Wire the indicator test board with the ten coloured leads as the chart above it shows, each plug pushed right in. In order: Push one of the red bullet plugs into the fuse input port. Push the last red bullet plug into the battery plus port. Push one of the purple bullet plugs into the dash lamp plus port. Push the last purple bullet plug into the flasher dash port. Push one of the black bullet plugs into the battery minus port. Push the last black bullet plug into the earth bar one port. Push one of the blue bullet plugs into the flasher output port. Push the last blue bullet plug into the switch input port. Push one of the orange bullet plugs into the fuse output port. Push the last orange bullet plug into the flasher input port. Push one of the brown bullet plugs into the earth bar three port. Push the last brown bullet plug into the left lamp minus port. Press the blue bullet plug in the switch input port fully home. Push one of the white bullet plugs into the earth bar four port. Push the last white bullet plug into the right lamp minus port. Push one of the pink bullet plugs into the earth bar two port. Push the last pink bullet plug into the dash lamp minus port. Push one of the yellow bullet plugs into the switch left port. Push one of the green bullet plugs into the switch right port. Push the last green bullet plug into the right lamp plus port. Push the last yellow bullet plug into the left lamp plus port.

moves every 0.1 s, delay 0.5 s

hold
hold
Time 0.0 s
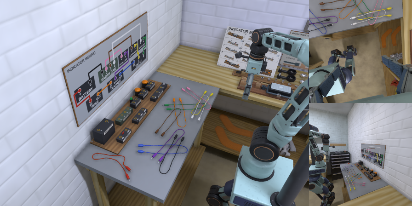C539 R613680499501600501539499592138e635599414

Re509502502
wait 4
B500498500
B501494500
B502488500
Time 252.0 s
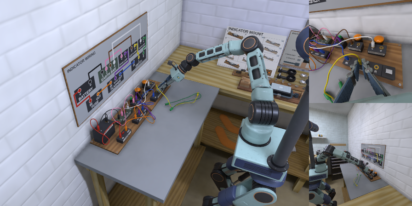C539 R508734579430571495493501600011e625644544

hold
hold
R501499500
R503497500
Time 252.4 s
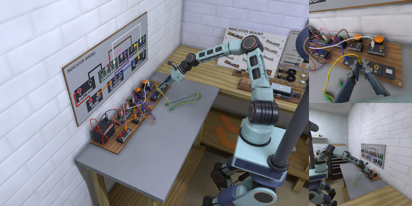C539 R508734579429571495494501600020e625644544

R506494500
R508491500499500499500
R510488500494505498500
R510487501489511497508
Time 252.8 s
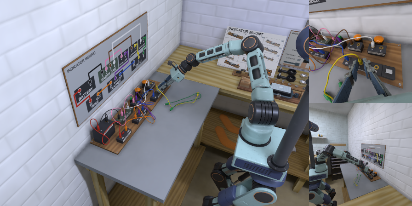C539 R508734579429570495494501600020e626644544

R510487500487514496500
R508486499487513496500
R507485499487513496500
R507485500487514496500
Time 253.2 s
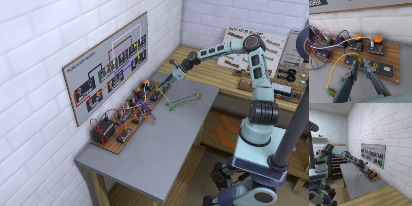C539 R511730579430571495496504600020e627641542

R506484500487514497500
R506484500487513497500
R505484500487513496500
R504484500487513496500
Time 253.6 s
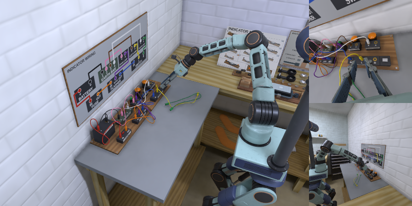C539 R515725579433574494517523596028e626633537

R503483499487513496500
R503483500486514496500
R503483499486514497500
R503484497487513497500
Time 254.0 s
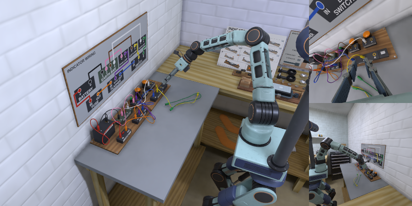C539 R518718579436577493538540584028e623627532

R505487494487513496500
R504492490487513496500
R504499488487513496500
R504505488487513496500
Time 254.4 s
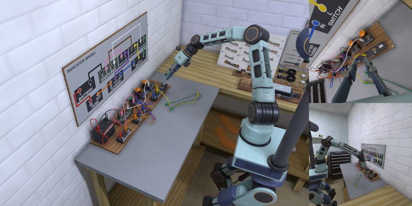C539 R519711578439578489556552564028e620622528

R502509488486513497500
R501511489487513497500
R501512490487513496500
R500511490487513496500
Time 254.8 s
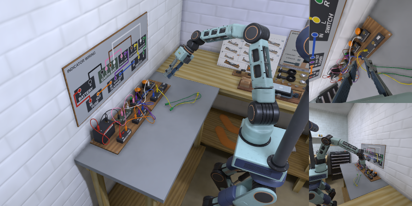C539 R522707574441580486571559537028e618619524

R500512490486514496500
R501513491487514496500
R501512492487513496500
R500512492487513496500
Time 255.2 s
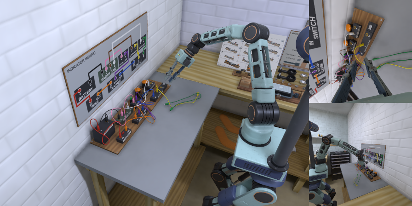C539 R522711570442580482579560514028e616618524

R501513492487513497500
R501513492487513497500
R501513493487513496500e499506506
R500513492487513496500
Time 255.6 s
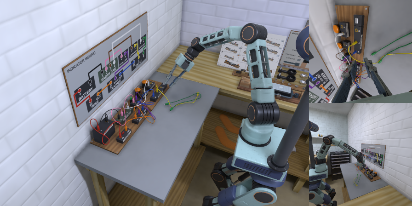C539 R522717566443579477582555485028e614619524

R500514493487513496500
R500514494487514496500
R500514495487514496500
R501515495487513497500
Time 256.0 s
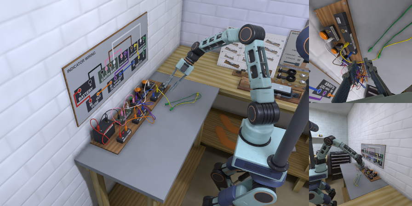C539 R523722562442577473579545459028e613621526

R501516496487513497500
R501515497487514496500
R500513497487513496500
R500511498487513496500
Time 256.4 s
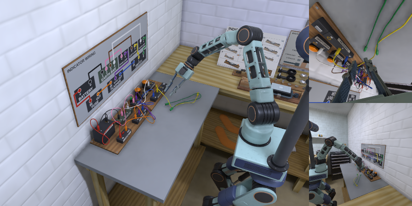C539 R523728559441575470571530436028e612623528

R500507500489511497500
R500504499493507498500
R500503500496504499500
R500501500
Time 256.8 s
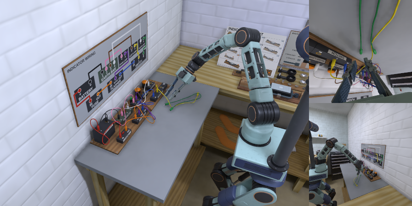C539 R523735558439572467557511419028e610627531

hold
hold
R500508499501501500495
R499515499
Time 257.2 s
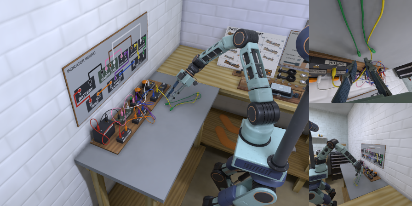C539 R523737557438570466547499412028e610629533

R499517499501501500500
R500514500
R501510500
R500506500
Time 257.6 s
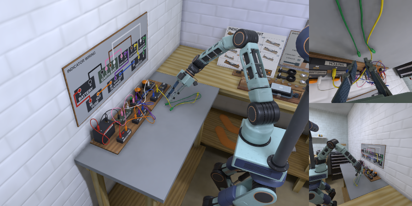C539 R523738557437571467546499411026e610629533

hold
hold
R500500500500500500477
hold
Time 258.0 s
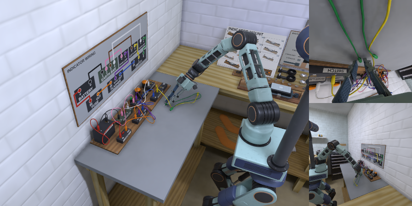C539 R523745557437571468545500411023e609632535

hold
hold
hold
hold
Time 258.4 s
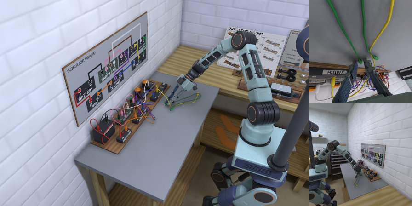C539 R523745557437571468545500411021e609632535

hold
hold
R501498501
R501495501501500500500
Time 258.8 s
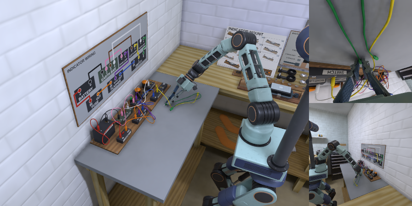C539 R523745557437571468545500411011e609632535

R501490502505496499500
R502487502510492498500
R503484503513489498500
R505484504514487498500
R508486507514487498500
R509490510515488498500
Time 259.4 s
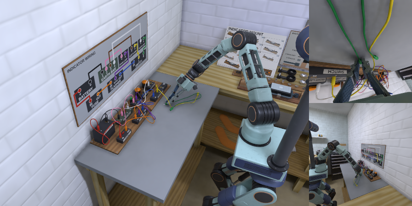C539 R523743558438572469548503412011e609631534

R510494512515488498500
R510496512515487498500
R508496514515487498500
R504493514515488497500
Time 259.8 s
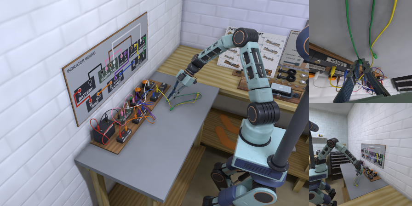C539 R525736560445579474562518424011e608624528

R499491513515488497500
R496490512515488498500
R494489512515487498500
R493488510514487498500
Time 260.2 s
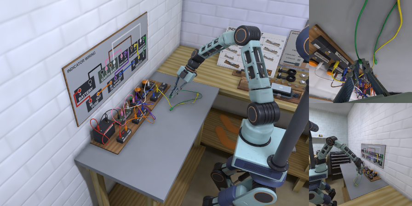C539 R529734565451585483575532443011e608620524

R493489510515488498500
R492488510515488498500
R492489509515488498500
R491488509515488498500
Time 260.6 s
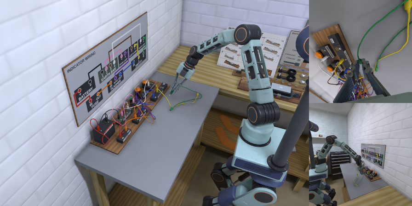C539 R528730571456590494585540466011e606617520

R492489509515488498500
R491489509515487498500
R491490510515487498500
R491490510515488498500
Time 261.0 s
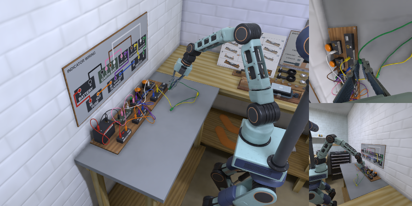C539 R525725575458591507590542492011e604614516

R490492511515488498500
R489493512515488498500
R490498512515488498500
R490504512515488498500
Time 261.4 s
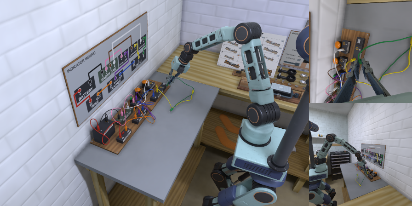C539 R521721578459589517591539516011e602612512

R492511510515488498500
R494516507515488498500
R496518505515487498500
R498518504515487498500
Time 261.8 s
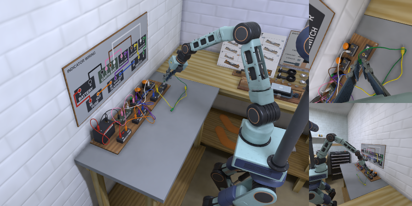C539 R517717583457585529587530540011e600612511

R500517503515488498500
R500514502514489498500
R500509501508493499500
R501506501
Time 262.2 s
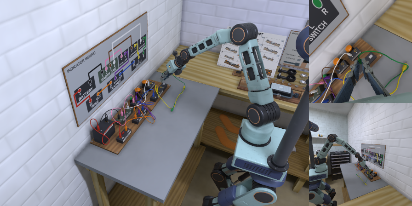C539 R513723587452579539578517561011e598614513

hold
R500501500500500499500
R500500500
hold
